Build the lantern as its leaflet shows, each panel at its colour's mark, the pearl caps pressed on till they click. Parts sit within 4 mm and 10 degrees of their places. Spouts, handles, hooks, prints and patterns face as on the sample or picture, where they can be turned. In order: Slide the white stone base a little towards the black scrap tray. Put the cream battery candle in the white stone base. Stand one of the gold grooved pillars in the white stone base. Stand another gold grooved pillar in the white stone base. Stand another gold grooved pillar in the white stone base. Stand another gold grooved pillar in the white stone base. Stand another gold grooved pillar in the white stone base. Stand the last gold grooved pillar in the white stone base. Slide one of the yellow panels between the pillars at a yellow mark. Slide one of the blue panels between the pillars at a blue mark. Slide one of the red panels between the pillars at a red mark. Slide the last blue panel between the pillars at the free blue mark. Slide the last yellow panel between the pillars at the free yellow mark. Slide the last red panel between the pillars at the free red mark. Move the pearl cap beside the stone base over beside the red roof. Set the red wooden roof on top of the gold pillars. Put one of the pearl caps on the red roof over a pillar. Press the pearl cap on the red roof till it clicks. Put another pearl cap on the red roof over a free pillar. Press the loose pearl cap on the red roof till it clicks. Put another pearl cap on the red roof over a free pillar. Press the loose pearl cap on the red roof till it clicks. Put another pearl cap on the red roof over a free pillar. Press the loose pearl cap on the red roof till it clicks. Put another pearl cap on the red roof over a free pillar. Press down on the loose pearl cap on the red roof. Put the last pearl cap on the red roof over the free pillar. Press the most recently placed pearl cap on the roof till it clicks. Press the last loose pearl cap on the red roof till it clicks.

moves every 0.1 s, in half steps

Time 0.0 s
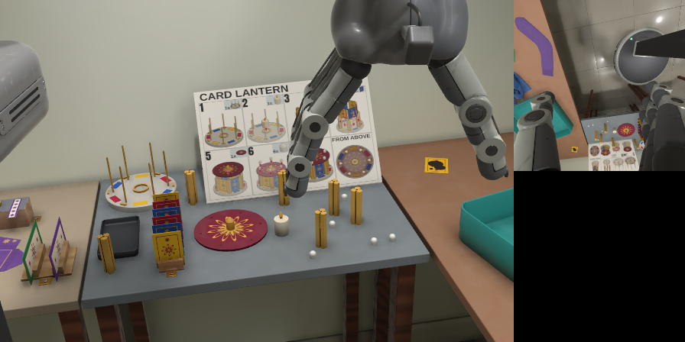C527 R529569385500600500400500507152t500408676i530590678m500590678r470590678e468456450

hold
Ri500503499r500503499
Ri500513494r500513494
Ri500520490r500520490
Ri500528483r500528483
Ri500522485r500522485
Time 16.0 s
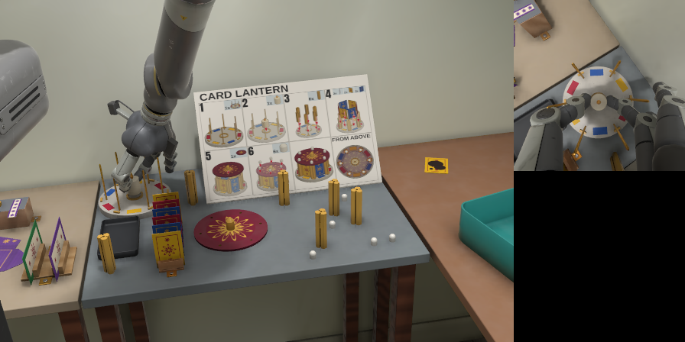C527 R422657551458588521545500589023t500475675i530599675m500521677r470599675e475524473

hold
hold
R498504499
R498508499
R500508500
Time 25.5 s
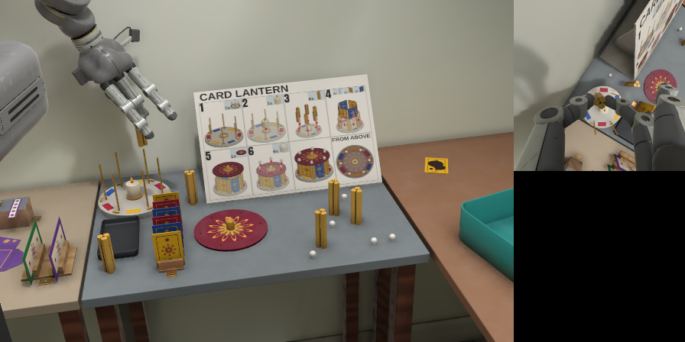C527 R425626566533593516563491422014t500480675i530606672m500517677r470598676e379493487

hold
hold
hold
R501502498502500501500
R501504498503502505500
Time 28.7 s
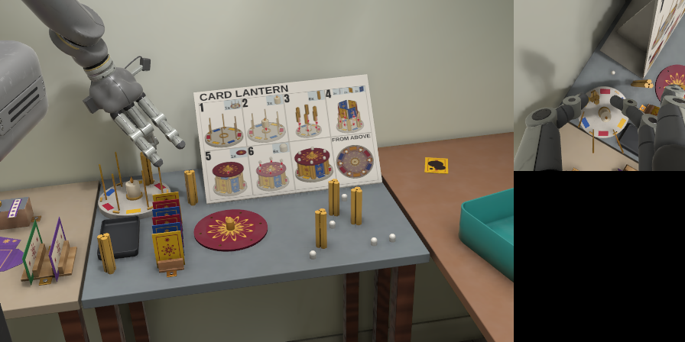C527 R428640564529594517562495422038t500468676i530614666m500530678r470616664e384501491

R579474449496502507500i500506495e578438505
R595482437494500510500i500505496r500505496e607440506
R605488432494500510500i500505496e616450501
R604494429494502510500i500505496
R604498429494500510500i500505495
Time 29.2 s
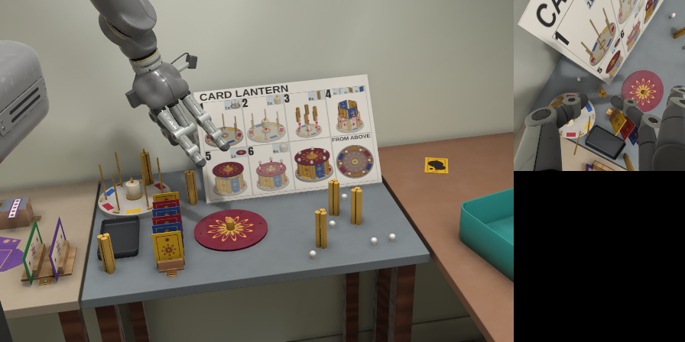C527 R454636547522597513561496421039t500468676i530621661m500530678r470625657e410486491

R604500429494500510500
R606504428494502510500i500504496
R604506426494502510500i500503497
R603506428494500510500i500503497
R603508428494500510500
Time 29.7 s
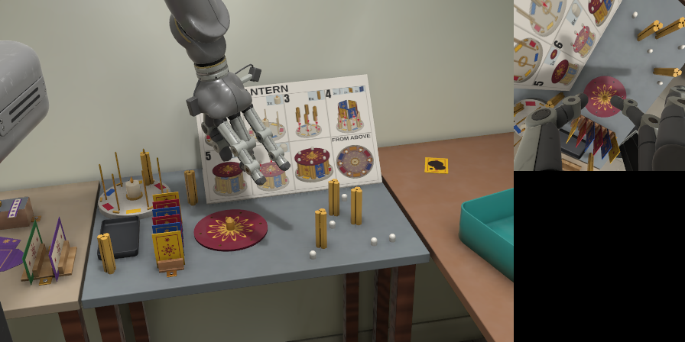C527 R482637527513599507562497421039t500468676i530619662m500530678r470625657e443482484

R603510428496502510500i500503497
R606512428496502510500i500503497e608514446
R603512428494502510500i500503497e601522445
R596514433494502510500i500503497e584526449
R584516441495500509500e569528454
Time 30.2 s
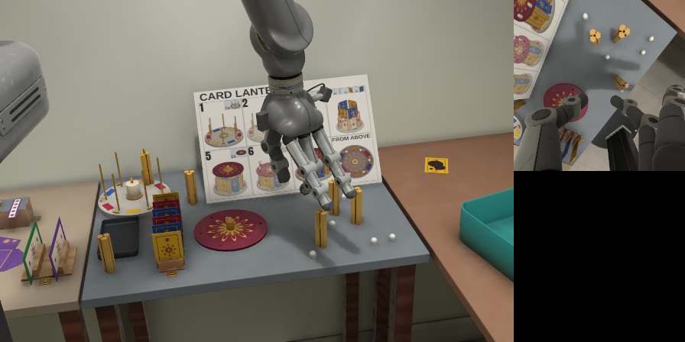C527 R510640508503600502561499421039t500468676i530616664m500530678r470625657e470487471

R562516456498500506500i500505496e550528467
R541516472499500504500
R519510487
Ri500505496
Ri500505496
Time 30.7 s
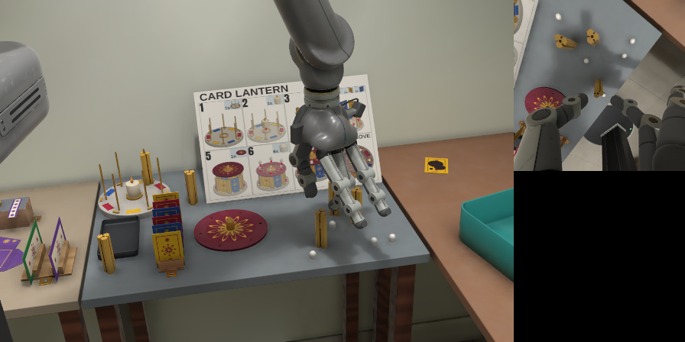C527 R520643501499600500561501421039t500468676i530621660m500530678r470625657e478492465

hold
R500504500t500503500m500497500
R500524500498502499500t500502500i500501499r500499501
R500542500t500506499i500499501m500491498r500496504
R500548500t500501500i500502498m500499500r500500499
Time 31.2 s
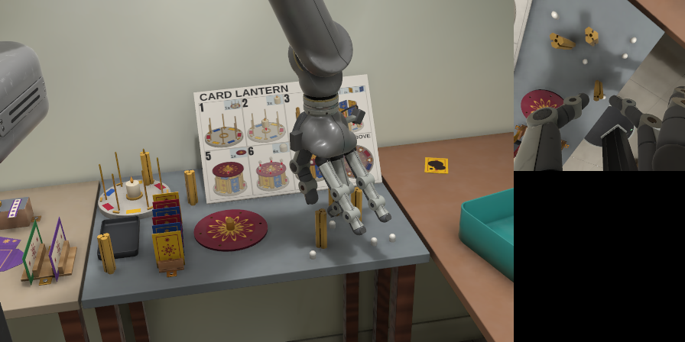C527 R520648501500600500560500420033t500470675i530623659m500526677r470624658e478496467

R500542500t500506499i500500499m500492498r500499501
R498524499t500499500i500502498m500502501r500503497
Rt500499500i500504496r500505496
Rt500498501i500505496
Ri500505496r500502498
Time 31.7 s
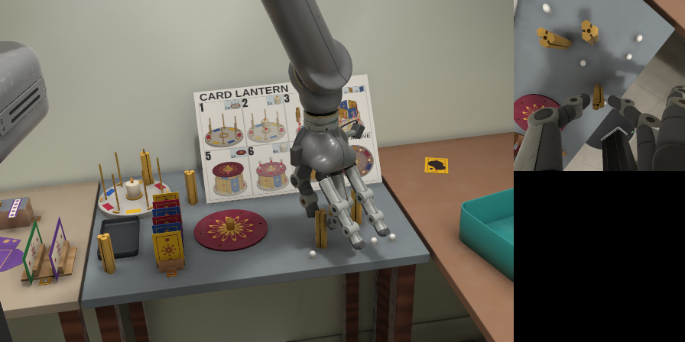C527 R520654501500600500560500420031t500472675i530622660m500525678r470624658e479501467

R500500500t500503501i500503497m500497501
Rt500511500m500490500
Rt500503499m500495499r500499501
Rt500503500m500497500r500500499
Rt500503500m500499500
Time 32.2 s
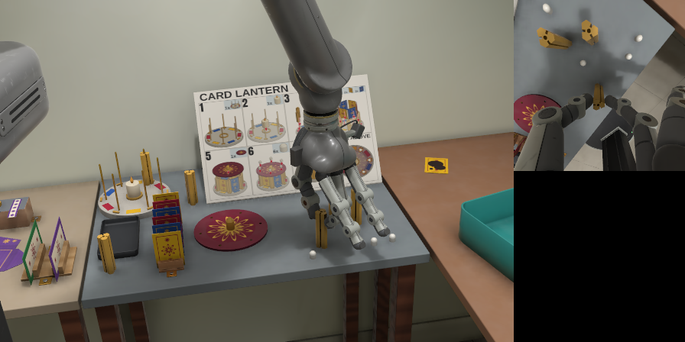C527 R520654501500600500560500420020t500477676i530621660m500520678r470624658e479501467

Rt500506499i500502498m500492498r500498501
Rt500503500i500503497m500497500r500501499
Rt500502499m500496499r500501500
Rt500507497i500501499m500489496r500499502
Rt500512495i500497503m500481492r500494505
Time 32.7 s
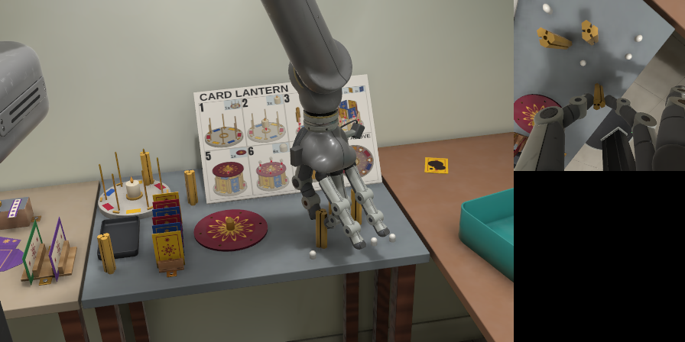C527 R520654501500600500560500420016t500479676i530620661m500518678r470625657e479501467

R500498500t500512495i500493505m500481492r500493506
R499486502t500513496i500493506m500481492r500492506
R495472503t500512496i500492505r500492506
R477468514i500492505r500492506
R456470526i500492505r500492505
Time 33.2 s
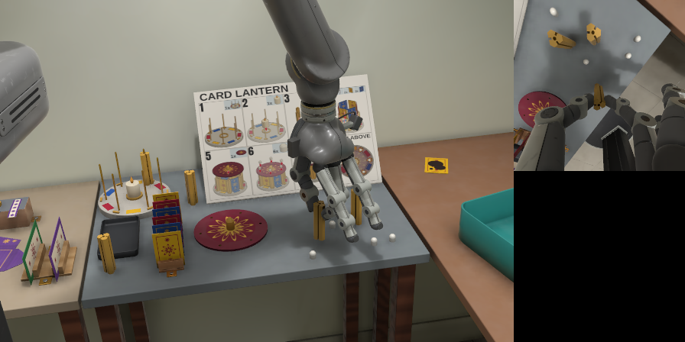C527 R518649502500600500560500420014t500480675i530609669m500517678r470613666e477496468

R433470543i500492505r500492505
R416470554i500492504r500492505
R405470560500498500500r500492505
R401468565i500496502r500492504e436470534
R399470563i500495502
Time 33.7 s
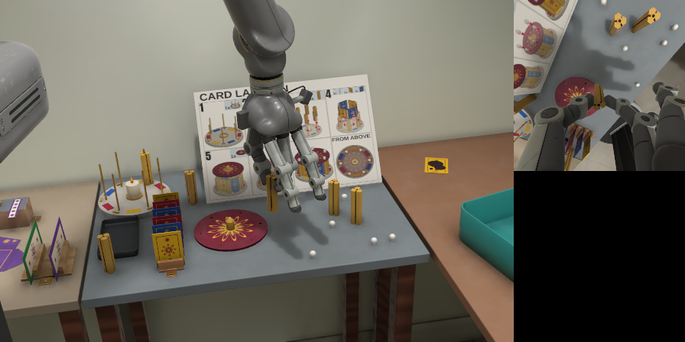C527 R495641517501600500561500421014t500480675i530599675m500517678r470601674e461487477

R401470562
R402470563r500496501
R399470563499498502500
R401470562
R402470563
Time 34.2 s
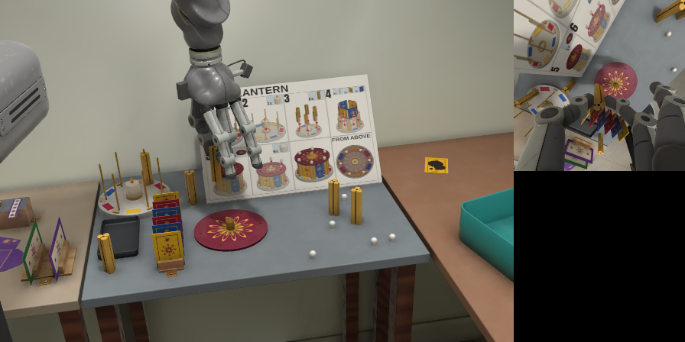C527 R467632534500600500561500421014t500480675i530595676m500517678r470594676e440482485

R402472563
R402472563e436494513
R409476558500498500500
R421480551
R441492536
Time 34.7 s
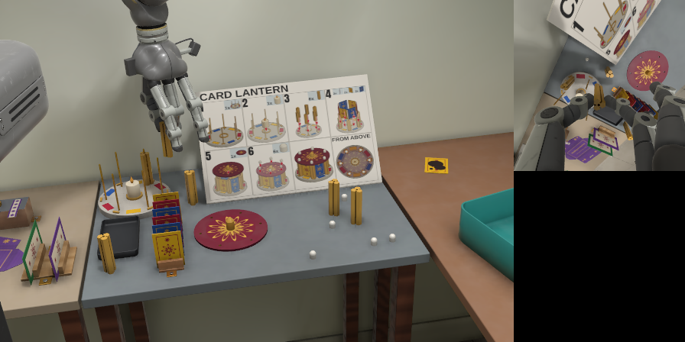C527 R442625550500600500562499422014t500480675i530595676m500517678r470594676e422481489

R460502524
R482504511
R496500505502500501500
hold
hold
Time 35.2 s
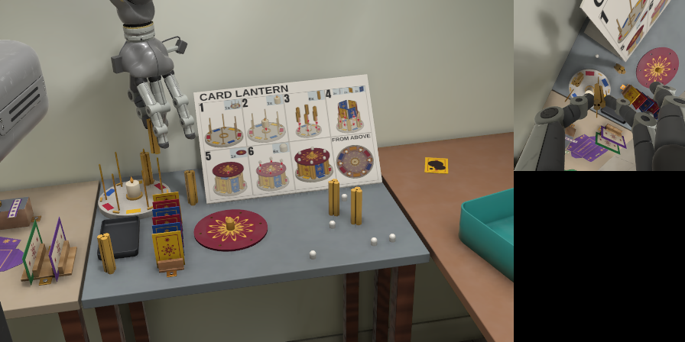C527 R437626553500600500562500422014t500480675i530595676m500517678r470594676e419483490

R499506502498500499500
R497510503495500496500
R499514502
R500514500498500499500
R501514498
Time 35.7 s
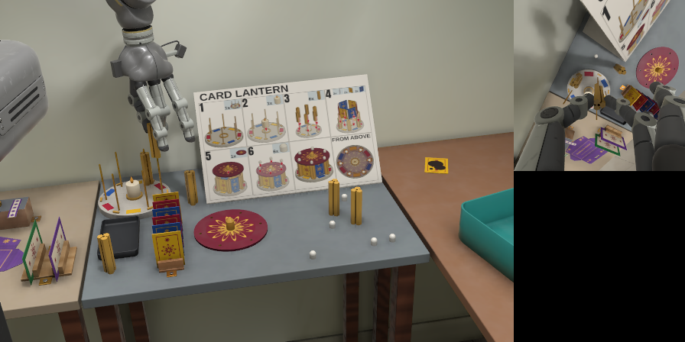C527 R436628553502600498562497422014t500480675i530595676m500517678r470594676e417486491

R500518500
R500534500
R500550500
R500560500500500500500
R500564500
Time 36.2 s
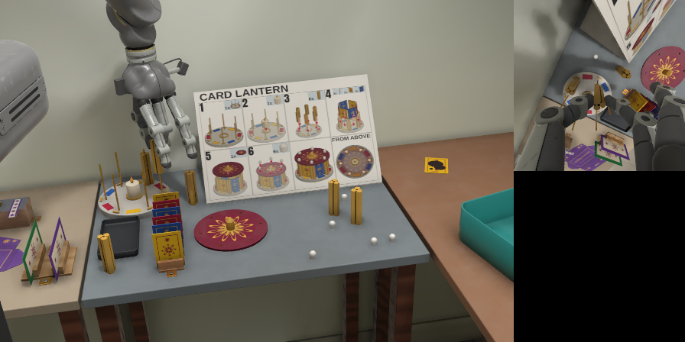C527 R437639553502600497562497422014t500480675i530595676m500517678r470594676e417495494

R500554500
R500540500
R500528500
R500522500
hold
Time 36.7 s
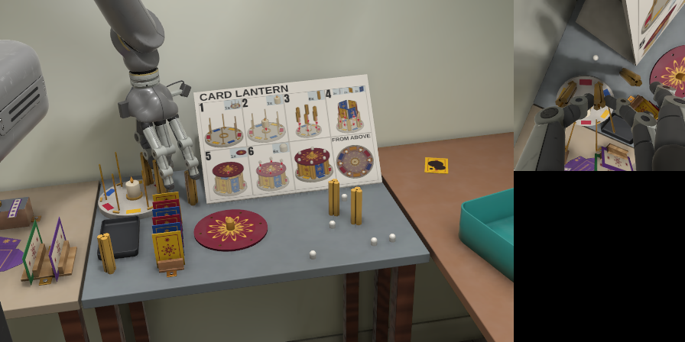C527 R436650553502600497562497422014t500480675i530595676m500517678r470594676e418504496

R500502500
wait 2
Rt500506498m500490496
Rt500499500m500499500
Rt500498500m500501500
Rt500497500m500502500
Rt500497500m500503500
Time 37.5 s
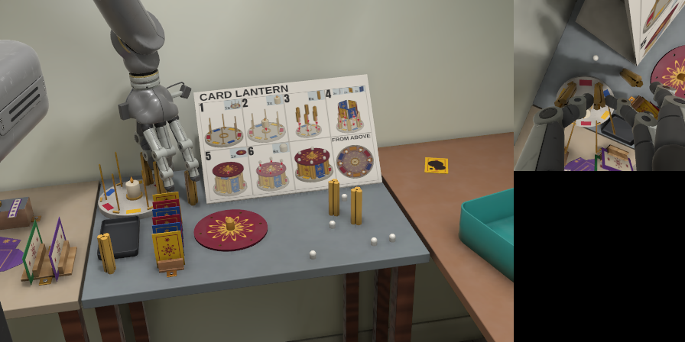C527 R436650553502600497562497422018t500478676i530595676m500519678r470594676e418504496

R500496500t500492500i500509496m500508500r500509496
R500476500t500491500i500517491m500510500r500519490
R501454498500498500500t500492500i500517490r500518490
R511448496500492500500i500516489r500516490e511456491
R527454494500480500500i500514489r500512491e525460490
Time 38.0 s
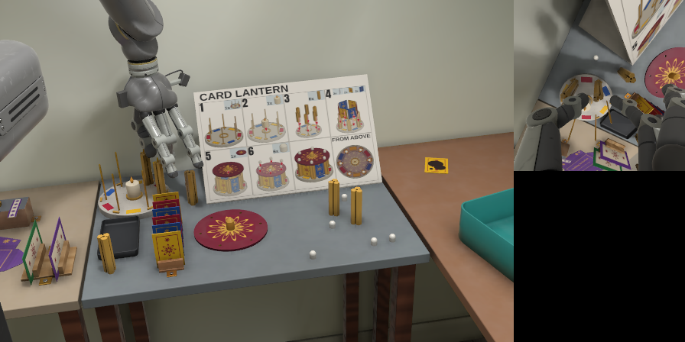C527 R437643553502600498564497423038t500469676i530613666m500529678r470613666e418497494

R559464488501460498500i500511492r500510492e547462486
R585472479501440498500i500507495r500507494e574466480
R606482473503428500500i500503497
R616488474506424500500
R620496469504424501500i500501499
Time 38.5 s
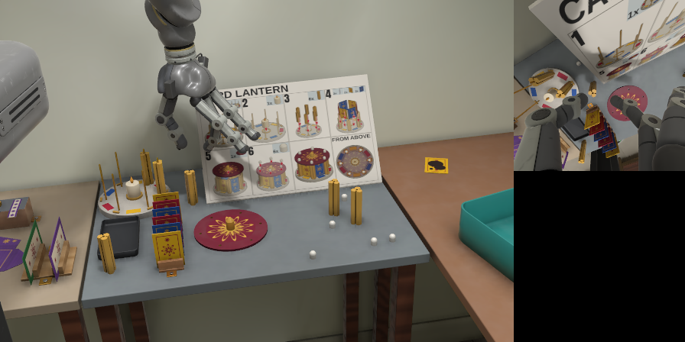C527 R461636548504600502595497470039t500468676i530621660m500530678r470624657e439489488

R618498468504426501500i500503497
R618502468504428501500i500503497
R618506468504428501500i500505496
R616510468503430503500i500503497
R614510467503430503500
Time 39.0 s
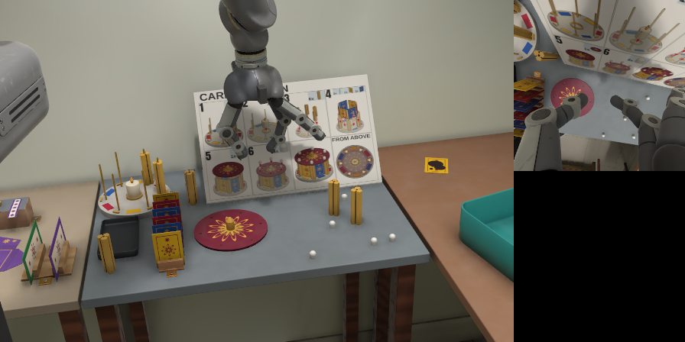C527 R493637539499600507592499538039t500468676i530622660m500530678r470624657e469494474

R606510470505432504500i500504496e592554434
R599512472505436504500i500503497e577560440
R595512474502438504500e555568455
R586514477500438503500e538574469
R578518481502444501500i500503497e525576477
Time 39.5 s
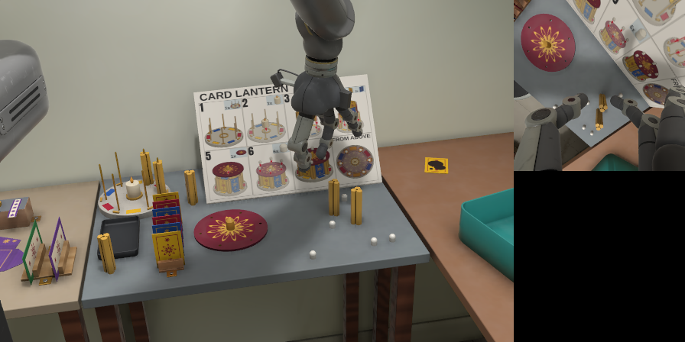C527 R520640532491599506553500585039t500468676i530619662m500530678r470624657e487511460

R559520485502456501500
R539518489502470501500i500503497
R517510496500484500500i500503497
Ri500503497
hold
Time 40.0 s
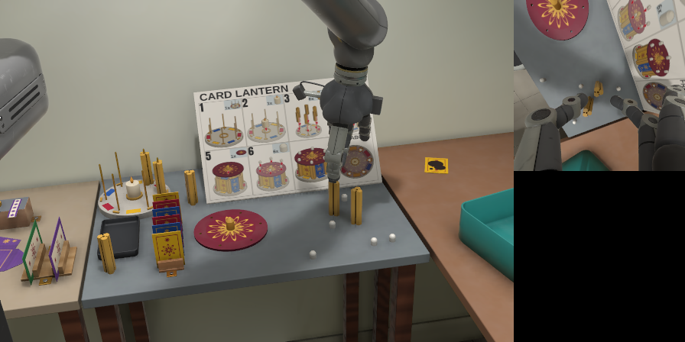C527 R530643529488599503530500595039t500468676i530616664m500530678r470624657e488523459

R499500502i500505496
R499506502t500504500i500509492m500496500
R496524502t500503500i500508493m500495499r500499501
R493542502t500503500i500506495m500497500r500501500
R492548503t500504499i500504497m500494498r500499501
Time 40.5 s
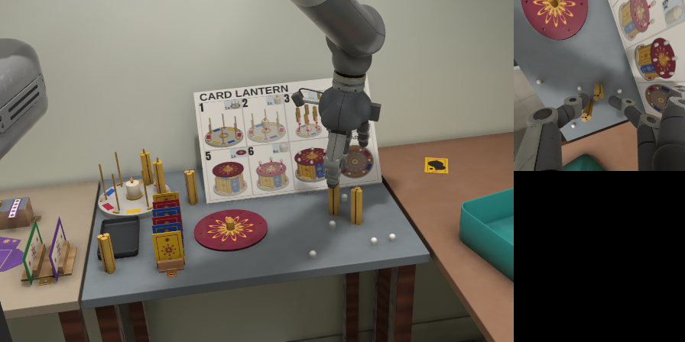C527 R529648530488599503530500595033t500470676i530621660m500526678r470624657e487528460

R495540503t500509497i500499501m500487496r500493506
R497522500t500502500i500501499m500497500r500499500
Rt500498501i500503497m500505502r500502498
hold
R500500500
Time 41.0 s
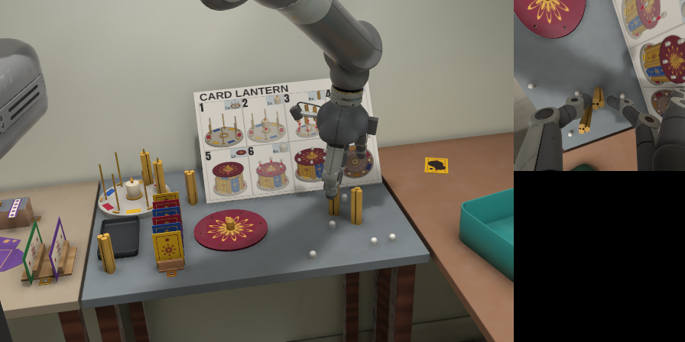C527 R528654530488599503530500595028t500473675i530622659m500524678r470624658e486533461

Rt500504501m500495501
Rm500497500
Rt500504499i500501499m500494498r500499502
Rt500504500i500503497m500496500r500501500
Rt500505500i500503497m500496501
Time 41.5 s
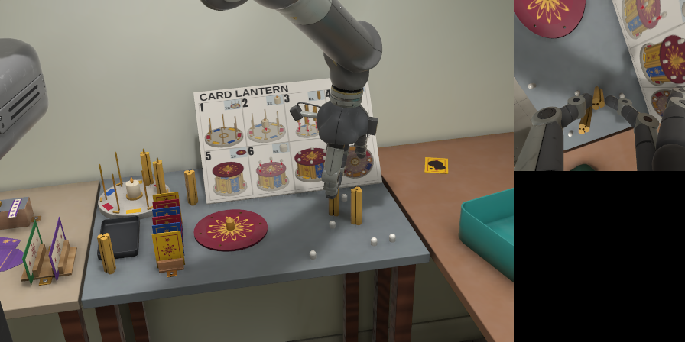C527 R528654530488599503530500595020t500476676i530621660m500520677r470625657e486533461

Rm500497501
Rt500502500m500499500
Rt500504498i500502498m500491496r500498502
Rt500509496i500498501m500484493r500494505
Rt500512495i500494505m500479491r500493506
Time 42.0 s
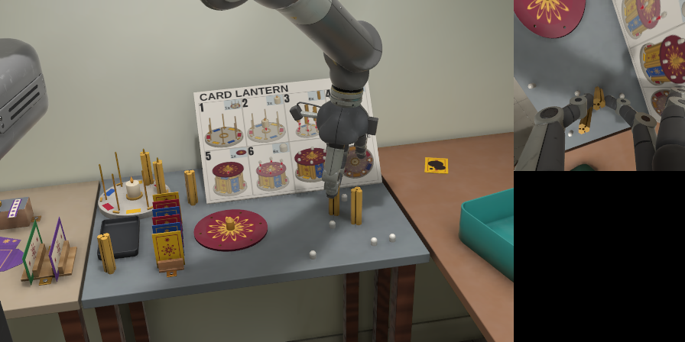C527 R528654530488599503530500595015t500479676i530619662m500517677r470623659e486533461

R500496500t500512495i500493505m500481492r500493506
R497482500t500512495i500495504m500481492r500492506
R492470501500494500500i500495503r500492506
R473464500500480500500i500494504r500492506
R450464499500464500500r500492505
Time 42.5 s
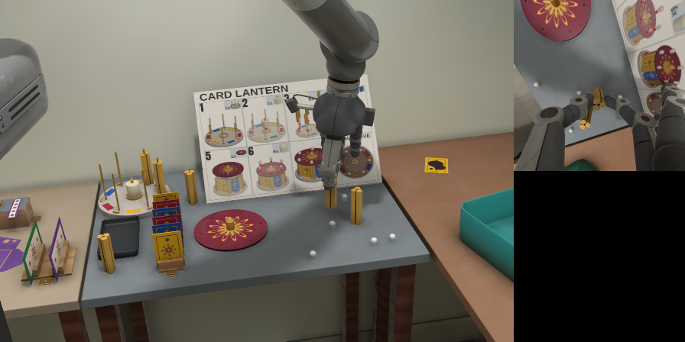C527 R526649530488599503524500597014t500480675i530609669m500517677r470611668e487525460

R423460499500448500500i500494503r500494504
R401456501500434500500
R390456504500428500500i500496502r500497502
R387458507499428502500i500494503r500498501
R386460512499432502500
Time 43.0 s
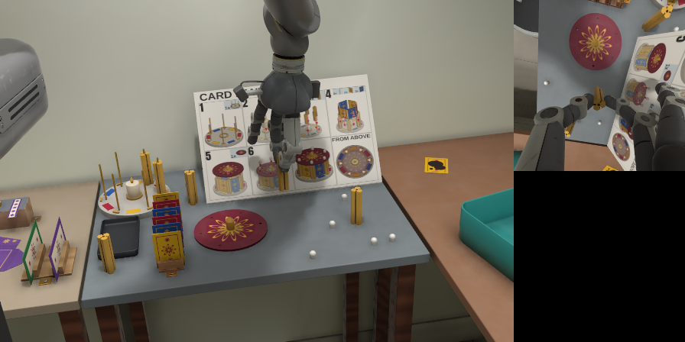C527 R499637531489599497464499593014t500480675i530602673m500517677r470604673e484503462

R385464516499436502500e466454524
R384468520499438502500i500496501r500498501e462466528
R386472527499444502500e458474533
R386474533497448500500e451480537
R386478536497450500500
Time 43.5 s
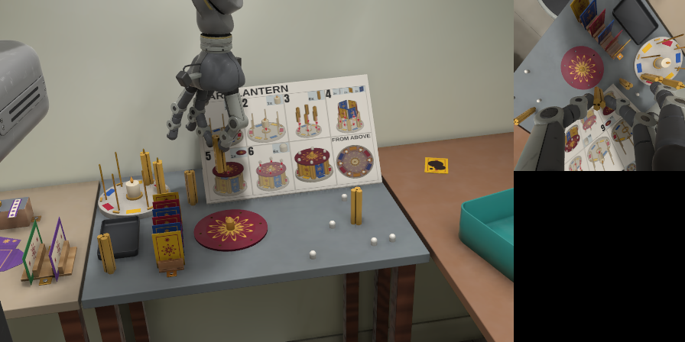C527 R468629537493599490419500559014t500480675i530595676m500517677r470602673e473493470

R388482543500454500500i500499501r500498501
R388484546502456501500
R390488550499456502500
R391490551500458500500
R392494554500460500500e433524543
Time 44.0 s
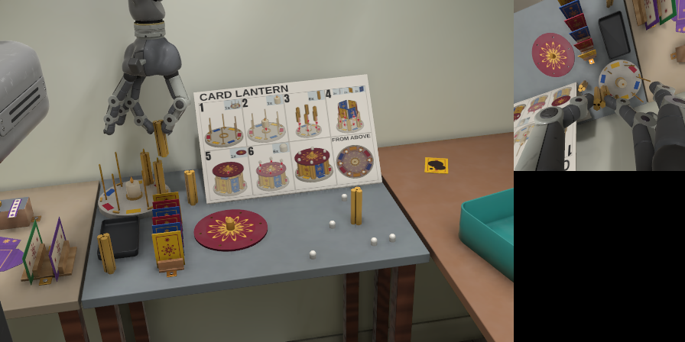C527 R437625549497599488402500519014t500480675i530594677m500517677r470601674e456494483

R394494554500460500500e433532540
R404498552500464500500
R417502547502470501500
R441508534502478501500
R463510521503486500500
